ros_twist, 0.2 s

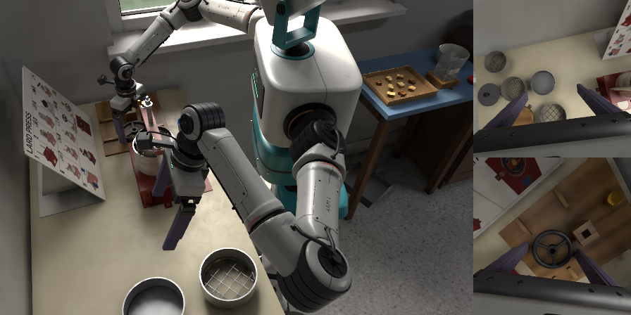R 530 -295 16, 1 0 -100, -49 -87 0, 122. L 369 309 312, 34 7 -94, 21 -98 0, 128. Base. Camera 284 798 997, -8 -69 -72, -100 8 4

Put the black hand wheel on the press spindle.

right_twist: {linear: {x: -0.002, y: -0.002, z: -0.003}, angular: {x: 0.00, y: 0.02, z: 0.02}}
right_gripper: {position: 0.122}
left_twist: {linear: {x: 0.000, y: 0.000, z: 0.000}, angular: {x: 0.00, y: 0.00, z: 0.00}}
left_gripper: {position: 0.128}
cmd_vel: {linear: {x: 0.000, y: 0.000}, angular: {z: 0.00}}
